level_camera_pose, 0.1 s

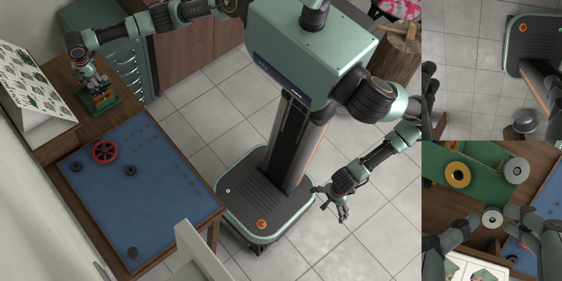R -425 1465 992, 0 100 0, 91 -1 -42, 28, tips 0 -23 145, 12 22 147, -12 22 146. L 466 1611 575, 0 100 0, -68 0 73, 126, tips 0 75 145, 12 -74 147, -12 -74 147. Base. Camera 2446, 2 89 46, 100 -2 0
R394866498500600500591499458028t500500500i500500500m500500500 L616903394500600500432500573126t500500500i500500500m500500500 B500500500

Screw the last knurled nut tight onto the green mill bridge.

R394866498500600500600500503019t500504500i500494499m500495500
